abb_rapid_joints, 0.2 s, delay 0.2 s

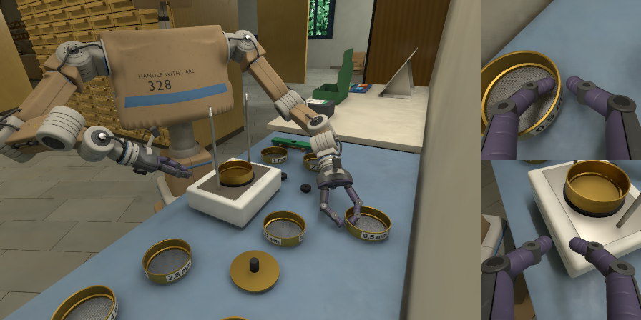R joints 47 40 -47 105 -68 9 135, 349 -79 115, -7 82 -57, 100 9 0, 18, tips 0 -18 146, 0 17 146. L joints 39 21 -26 59 -27 -17 115, 652 231 24, 78 -36 -51, -47 -88 -9, 11, tips 0 14 146, 0 -14 147. Torso joints 452. Base. Camera 1009 -209 461, -82 37 -44, 44 89 -6
T_ROB_R: MoveAbsJ [47.4,39.6,-46.6,104.9,-68.5,9.4,134.6], vmax, fine, tool0;
T_ROB_R: g_MoveTo 18.2;
T_ROB_R: Set_thumb [0.0,-17.8,145.9];
T_ROB_R: Set_index [0.0,17.0,146.5];
T_ROB_L: MoveAbsJ [38.6,21.0,-26.5,58.9,-27.4,-16.9,115.3], vmax, fine, tool0;
T_ROB_L: g_MoveTo 11.1;
T_ROB_L: Set_thumb [0.0,13.9,146.1];
T_ROB_L: Set_index [0.0,-13.8,146.8];
Set_torso [452.4];
Set_base [0.0,0.0,0.0];

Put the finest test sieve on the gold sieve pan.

T_ROB_R: g_MoveTo 18.5;
T_ROB_R: Set_index [0.0,17.4,146.4];
T_ROB_L: g_MoveTo 0.0;
T_ROB_L: Set_thumb [0.0,6.4,146.1];
T_ROB_L: Set_index [0.0,-6.4,146.8];
Set_base [-0.2,0.2,0.0];
